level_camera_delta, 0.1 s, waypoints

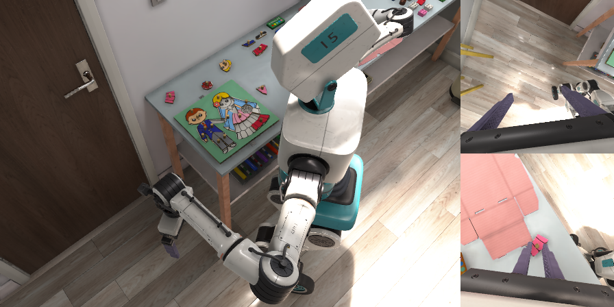R 414 1254 1301, 17 98 0, -1 0 -100, 27. L -156 1038 410, 0 100 0, 28 0 96, 128. Base. Camera 1304, -2 84 54, 100 2 0

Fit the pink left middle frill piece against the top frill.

R500522500 L500501501 B500500500
